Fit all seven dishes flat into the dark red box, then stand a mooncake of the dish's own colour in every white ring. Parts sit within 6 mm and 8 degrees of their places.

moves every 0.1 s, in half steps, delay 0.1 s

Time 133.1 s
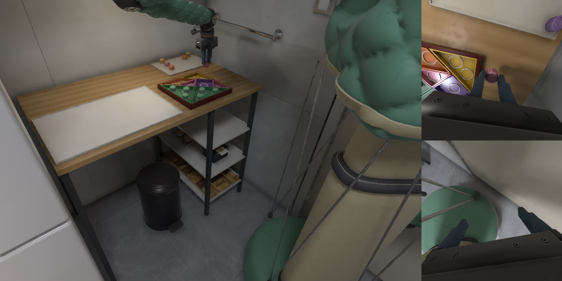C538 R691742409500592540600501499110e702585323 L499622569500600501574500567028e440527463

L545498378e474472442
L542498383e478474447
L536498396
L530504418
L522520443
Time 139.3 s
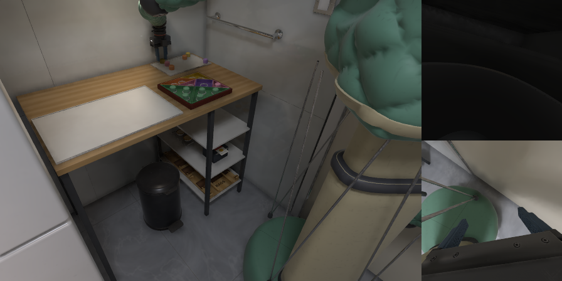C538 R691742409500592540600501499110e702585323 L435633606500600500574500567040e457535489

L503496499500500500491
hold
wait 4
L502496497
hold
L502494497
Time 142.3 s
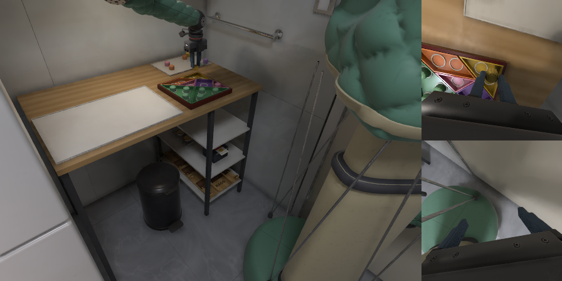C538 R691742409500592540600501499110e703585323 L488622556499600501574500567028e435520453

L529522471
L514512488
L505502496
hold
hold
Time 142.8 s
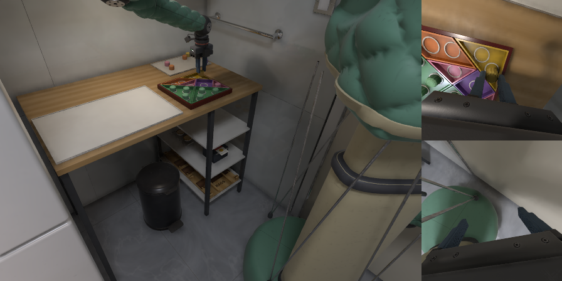C538 R691742409500592540600501499110e702585323 L493626551500600501574500567028e435522451

L501510498
L503524499
L503526499
L503518499
L501510498
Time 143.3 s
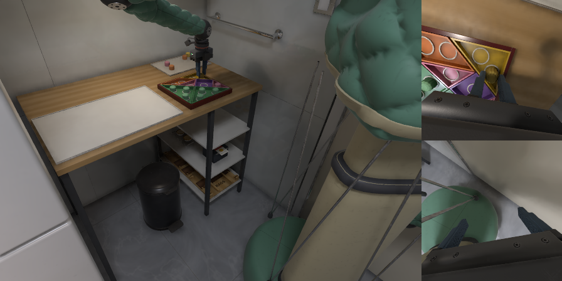C538 R691742409500592540600501499110e702585323 L493630551500600500574500567028e435524452

L501504498
L503500499
hold
hold
hold
hold
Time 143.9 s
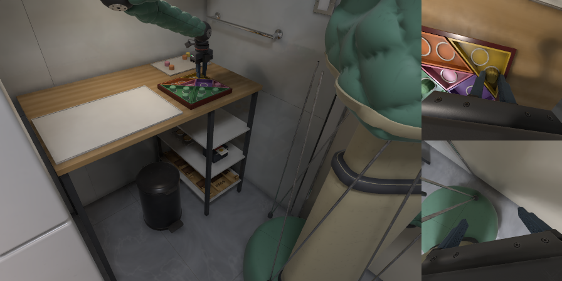C538 R691742409500592540600501499110e702585323 L493632551500600500574500567028e436524452

L501498498500500500512
hold
hold
hold
L502492497
L501472498e496482500
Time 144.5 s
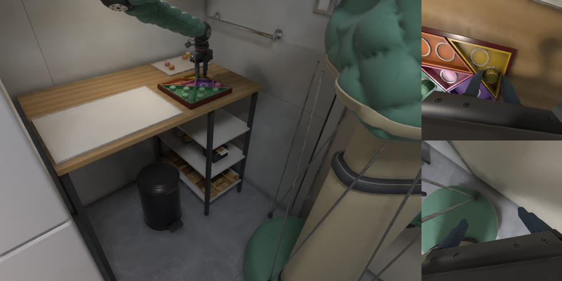C538 R691742409500592540600501499110e702585323 L493633551500600500574500567040e436525452

L500452504e496478500
L495452527
L490468552
L481482582
L473492603
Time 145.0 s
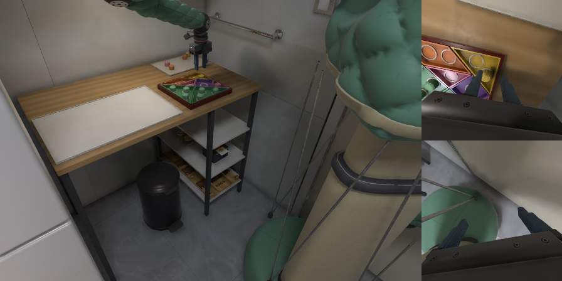C538 R691742409500592540600501499110e702585323 L491624559500600500574500567040e436522455

L471496618
L469496626e543530584
L468496623e547524589
L469494621e552522589
L468494623e560524591
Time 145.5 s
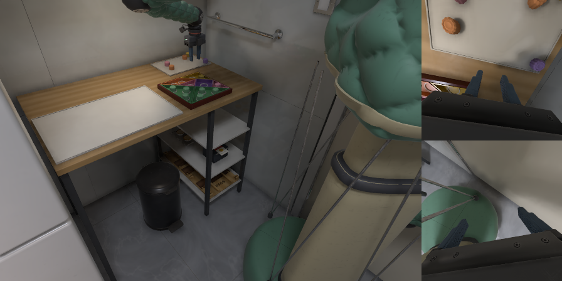C538 R691742409500592540600501499110e702585323 L483624590501600500574500567040e445529474

L468496623e569522599
L468496628
L468496628
L472496614
L475494597
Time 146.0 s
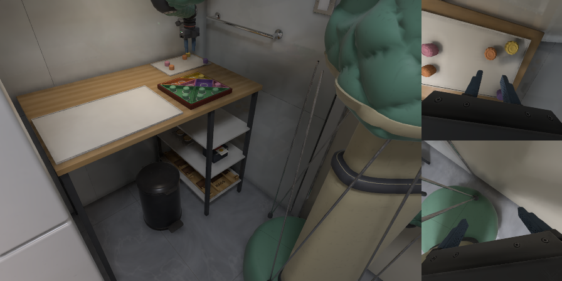C538 R691742409500592540600501499110e702585323 L475624620501600500574500567040e464535499

L482498569
L488502547
L493502519
hold
hold
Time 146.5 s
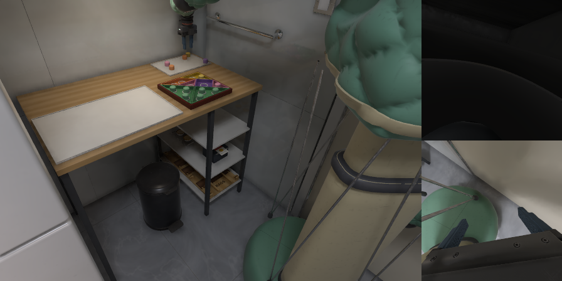C538 R691742409500592540600501499110e702585323 L470625637500600500574500567040e481536515

hold
hold
hold
L503494499
L502494501
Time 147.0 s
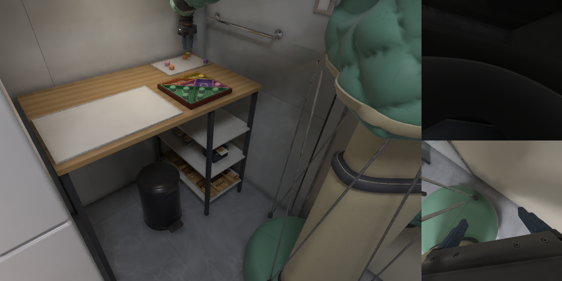C538 R691742409500592540600501499110e702585323 L470625637500600500574500567040e481536515

hold
hold
L502496497
hold
L502504497
L502520497
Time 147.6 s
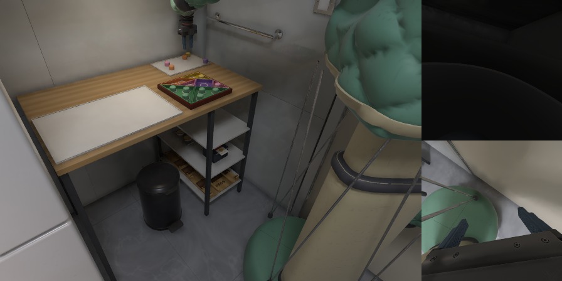C538 R691742409500592540600501499110e702585323 L470625637500600500574500567040e481536515

L504530498
L504528498
L504518498
L502510497500500500500
L502504497
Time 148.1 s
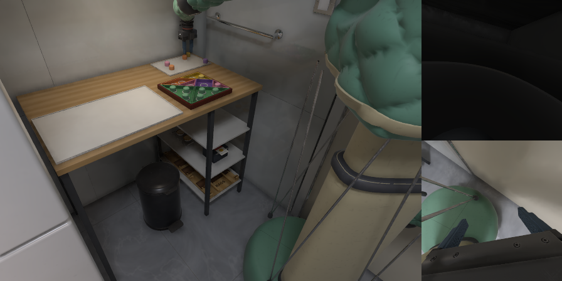C538 R691742409500592540600501499110e702585323 L470632637500600500574500567040e485539517

hold
hold
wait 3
L502494497
Le510494511
hold
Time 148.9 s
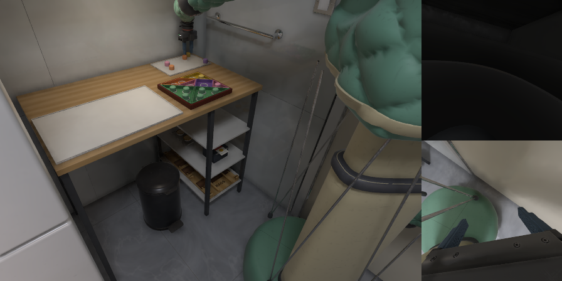C538 R691742409500592540600501499110e702585323 L470633637500600500574500567040e486540517

L500494496
hold
L502494497500500500491
hold
hold
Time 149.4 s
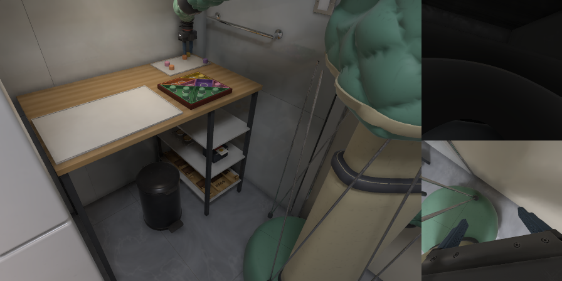C538 R691742409500592540600501499110e702585323 L470633637500600500574500567031e485539517

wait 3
L502496497500500500496
hold
L502484497
L501460498
L503444488
L508440467
